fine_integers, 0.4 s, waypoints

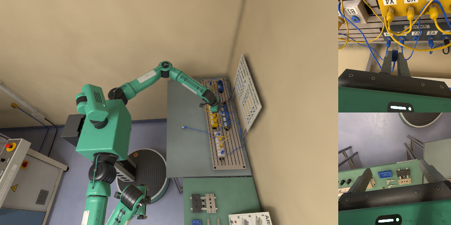R 298 -387 372, 0 0 -100, 0 100 0, 110. L 787 233 168, 50 -15 -85, 29 96 0, 13. Base. Camera 527 -484 1298, -10 55 -83, 99 0 -12
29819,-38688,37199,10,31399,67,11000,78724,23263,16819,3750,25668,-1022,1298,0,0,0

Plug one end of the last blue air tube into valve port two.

29873,-38631,37233,5,31406,58,11000,83799,28405,12830,2291,24478,-709,0,-1,-7,-5
